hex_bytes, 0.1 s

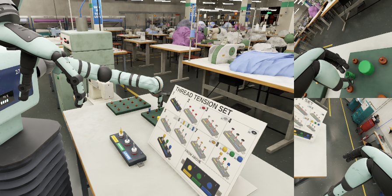R -154 112 292, 0 100 0, 99 0 -15, 81, tips 13 -10 103, 18 89 104, 3 90 105. L 74 492 1105, 0 100 3, -23 3 -97, 20, tips 13 -23 104, 20 -56 105, 6 -56 105. Base. Camera 1336, 0 37 93, 100 1 0

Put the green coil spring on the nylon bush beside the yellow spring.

80080080080080080000080080080080080080080080080080A800815800800800C0C800800800800800800800800800800800800
